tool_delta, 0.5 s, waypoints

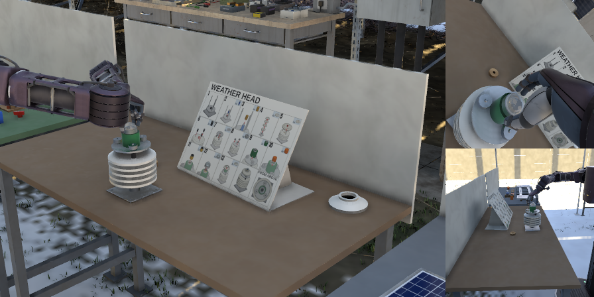R -274 582 1680, 3 100 2, 49 -3 87, 48, tips 12 8 105, 20 69 105, 5 70 105, -8 34 55, -19 34 48. Base. Camera 791, 0 36 93, 100 1 0

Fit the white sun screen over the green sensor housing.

R499501470500500500501t500501500i500501500m500500500r499500501l501499502 B500500500
